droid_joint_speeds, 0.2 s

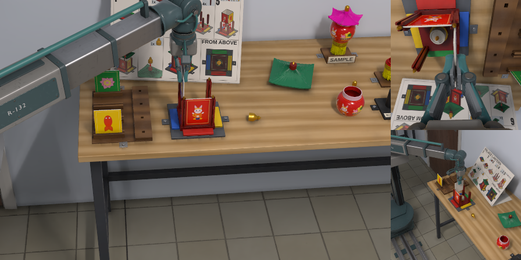R joints -36 94 128 128 0 -94 -54, 627 420 172, 0 0 -100, -100 -1 0, 1. Torso joints 662. Base. Camera 458 -1062 1284, 11 74 -66, 99 -11 3

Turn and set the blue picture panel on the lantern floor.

[0.00, -0.17, -0.002, -0.002, 0.00, 0.17, 0.00, 1.00, 0.000, 0.000, 0.000, 0.00]
